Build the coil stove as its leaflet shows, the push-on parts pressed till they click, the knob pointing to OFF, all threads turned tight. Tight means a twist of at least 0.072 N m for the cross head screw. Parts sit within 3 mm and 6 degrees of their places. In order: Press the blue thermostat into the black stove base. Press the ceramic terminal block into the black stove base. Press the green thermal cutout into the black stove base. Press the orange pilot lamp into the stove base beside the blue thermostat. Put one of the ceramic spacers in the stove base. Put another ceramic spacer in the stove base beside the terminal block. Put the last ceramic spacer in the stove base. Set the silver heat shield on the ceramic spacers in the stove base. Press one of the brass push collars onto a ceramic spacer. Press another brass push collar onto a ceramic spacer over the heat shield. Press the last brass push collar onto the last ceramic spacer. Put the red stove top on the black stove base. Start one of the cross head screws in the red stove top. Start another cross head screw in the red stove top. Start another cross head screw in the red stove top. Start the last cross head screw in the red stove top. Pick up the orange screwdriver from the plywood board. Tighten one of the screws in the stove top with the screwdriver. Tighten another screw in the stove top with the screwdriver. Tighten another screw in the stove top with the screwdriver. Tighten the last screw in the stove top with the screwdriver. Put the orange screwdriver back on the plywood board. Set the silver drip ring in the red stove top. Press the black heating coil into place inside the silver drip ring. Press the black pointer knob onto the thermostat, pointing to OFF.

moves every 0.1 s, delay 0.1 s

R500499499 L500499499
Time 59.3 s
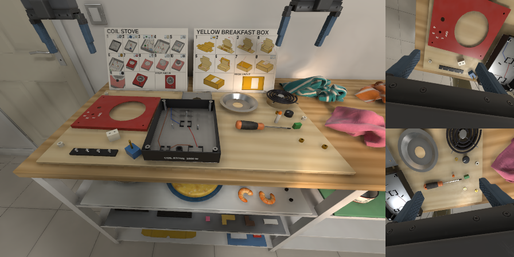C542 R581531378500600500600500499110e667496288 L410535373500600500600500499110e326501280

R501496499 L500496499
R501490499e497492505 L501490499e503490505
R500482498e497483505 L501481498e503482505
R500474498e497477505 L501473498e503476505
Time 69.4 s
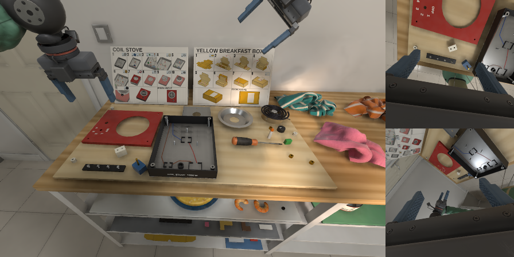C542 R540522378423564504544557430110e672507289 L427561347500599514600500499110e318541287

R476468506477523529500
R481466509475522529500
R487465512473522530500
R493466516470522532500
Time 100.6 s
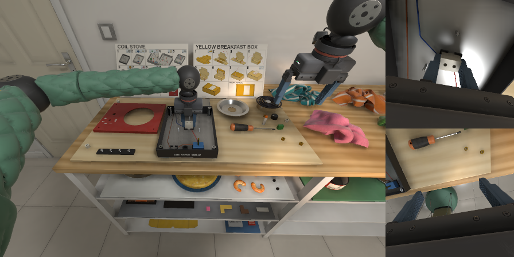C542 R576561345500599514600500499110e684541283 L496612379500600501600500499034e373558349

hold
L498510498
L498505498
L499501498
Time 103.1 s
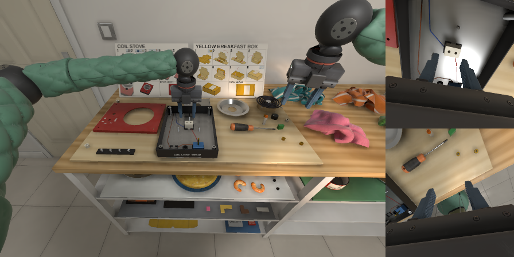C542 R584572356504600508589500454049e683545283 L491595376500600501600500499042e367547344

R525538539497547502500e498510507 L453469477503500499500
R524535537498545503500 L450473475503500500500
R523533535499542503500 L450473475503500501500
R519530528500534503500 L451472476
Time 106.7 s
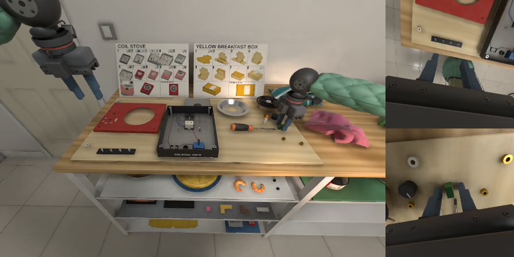C542 R600615380500600500514500401033e684558286 L427557345500599514600500498042e318540287

hold
hold
hold
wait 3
R500491499e498495505
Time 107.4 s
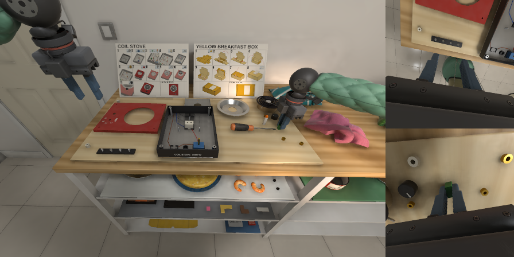C542 R600615380500600500514500401012e684558286 L427557345500599514600500498042e318540287

R500482499
R500469499
R497460498
R488458496
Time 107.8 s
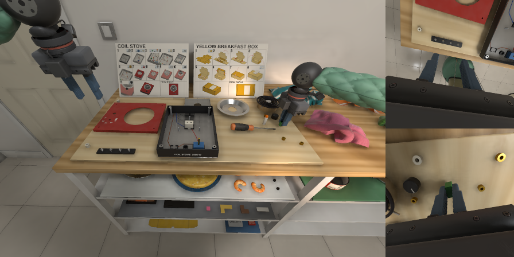C542 R600606380500600500514500401012e684554286 L427557345500599514600500498042e318540287

R476462493500501500500
R460476489500502500500e487491525
R447490485500502500500e482492532
R440497483500502500500 Le500498501
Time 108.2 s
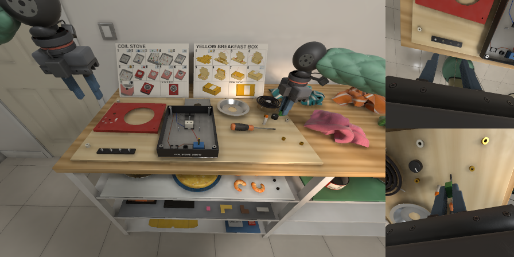C542 R588594377500600500512500401012e679550294 L427557345500599514600500498042e318540287

R440499483499502500500e477501539
R440498483500502501500e473501541
R441501482500502501500e472501540
R442498483500502500500e469497541
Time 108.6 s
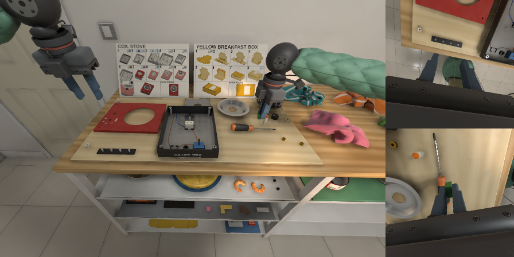C542 R563594370500600500509500400012e670549309 L427558345500599514600500498042e318539287

R440499482500502500500e465499543
R440499483500503500500e462498543
R440498482500503501500e459498542
R441498483500502501500e455497541
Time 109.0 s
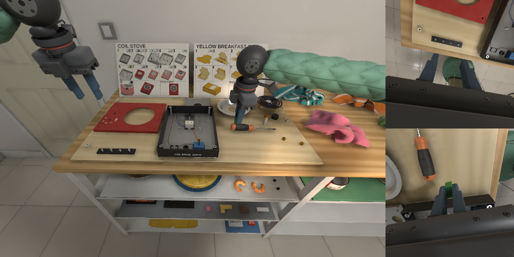C542 R538594363501600500505500400012e655547326 L427557345500599514600500498042e318539286

R444499483500502501500e455489537
R460499488e467464522
R481498493e480443505
R493497496e487439496
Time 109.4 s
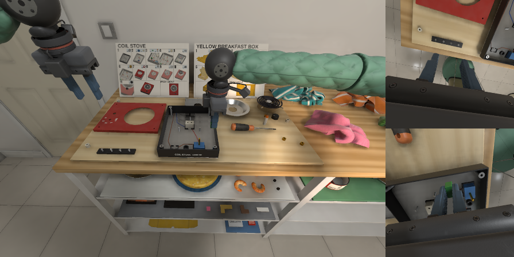C542 R518594357501600500503500400012e641532335 L427557345500599514600500498042e319539286

R495497496e486450496
R493498497e482460499
R492499498500501500500e481465500
R492499498e481468500
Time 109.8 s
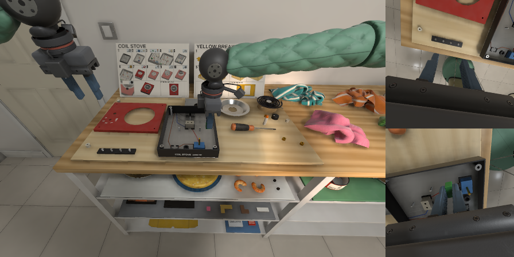C542 R514593357500600500503500400012e635513334 L428557345500599514600500498042e318539287

R492499497e480471500
R492498496e481473500
R492498496e480474500
R492498496e480477500
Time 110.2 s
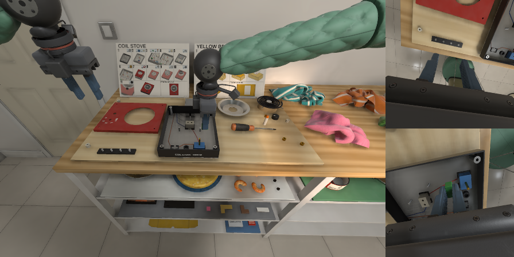C542 R511594355500600500502500400012e628500332 L428557345500599514600500498042e319539287

R491498496e480480500
R487498495500501500500e472473500
R475499492e449452497
R463498489500502500500e429441494
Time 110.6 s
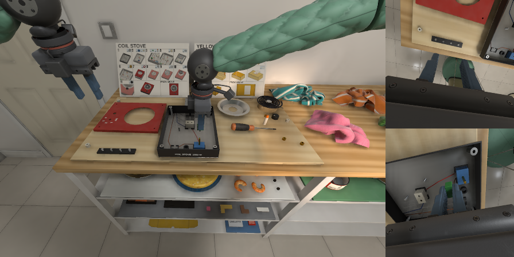C542 R505594354500600500501500400012e615485330 L428557345500599514600500498042e318539286

R456498487e421444491
R454499486500502500500e422456491
R464502489e437472493
R479505493e459488498
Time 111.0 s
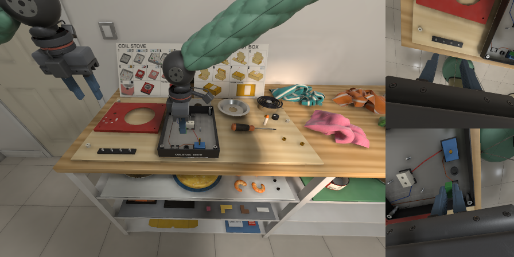C542 R487594349501600500499500400012e585464325 L428557345501599514600500498042e320539287

R492506496e478498503
Re489502505
hold
hold
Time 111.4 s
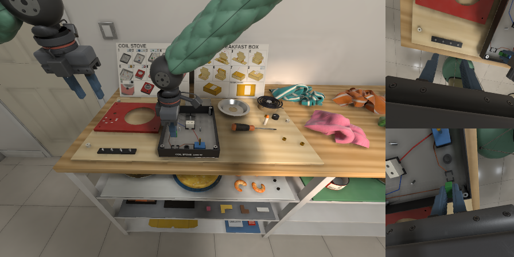C542 R483596348500600499499499400012e580462324 L428557345500599514600500498042e319539287

hold
R500499499
hold
hold
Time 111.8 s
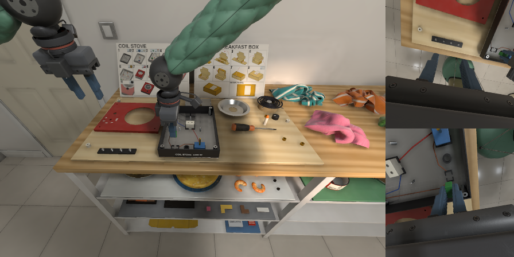C542 R483596348501600499499499400012e579462325 L428557345501599514600500498042e320539287

hold
hold
hold
hold
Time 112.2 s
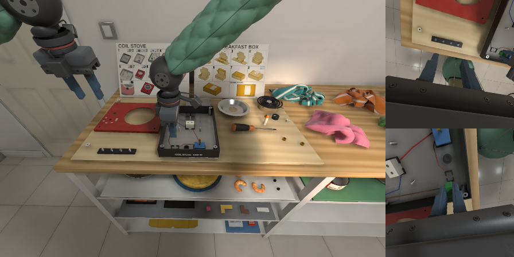C542 R483596348501600499499499400012e579462325 L428557345500599514600500498042e319539287

hold
hold
R502498499
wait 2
R501499498
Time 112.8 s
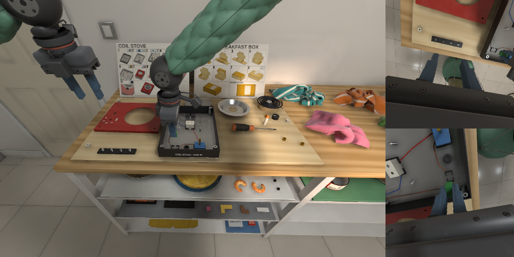C542 R483596348501600499499499400012e580462324 L428557345500599514600500498042e319539287

hold
R501502499
R501508499501500501500e491505506
R501516499e483504506
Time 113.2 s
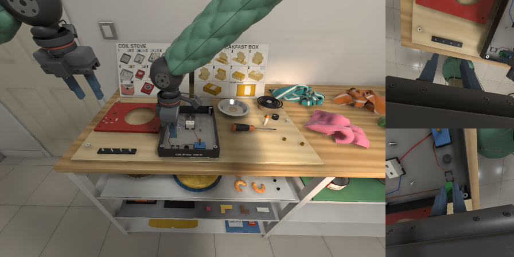C542 R483598348500600500499500400012e579462325 L428557345500599514600500498042e319539287

R501523499e475504507
R500525498e473505508
R500521498e477506508
R501515499e483506507
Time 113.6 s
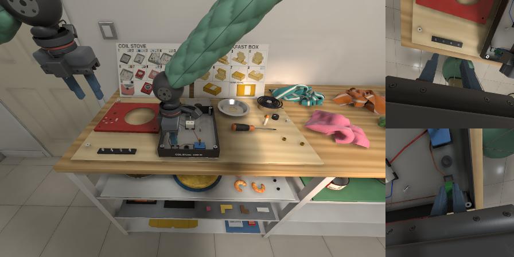C542 R483608348500600500499500400012e570462326 L428557345500599514600500498042e320539287

R502511499e487507507
R502506499
R501502499
hold
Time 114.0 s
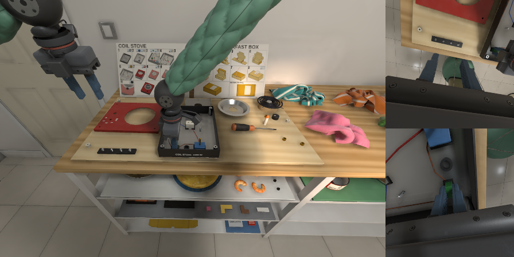C542 R484611348500600500499500400012e566462326 L428557345500599514600500498042e320539287

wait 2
R501501499
R501504498e492506506
R501507498e489506506
R501509499e488507507
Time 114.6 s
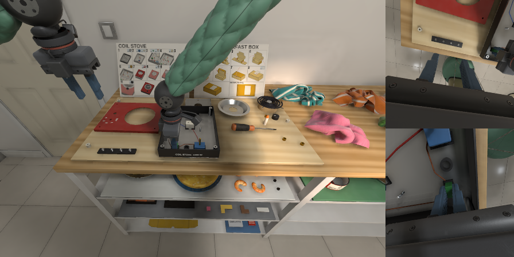C542 R483612348500600500499500400012e564462326 L428557345500599514600500498042e319539287

R501511498e489509508
R501514498
hold
hold
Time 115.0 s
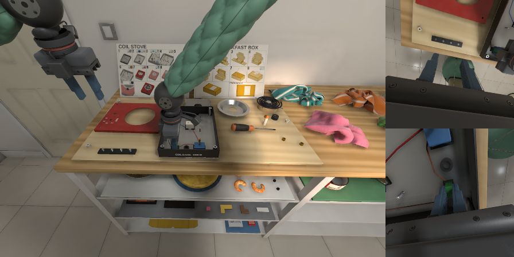C542 R483612349500600501499501400012e563462327 L428558346500599514600500498042e319539288

hold
hold
hold
R501510498
R501506498
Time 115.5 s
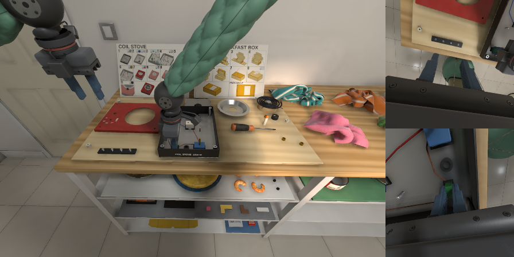C542 R483612349500600500499500400012e563462327 L428558346500599514600500498042e319539288

R501501498
R501498498
R501497498
hold
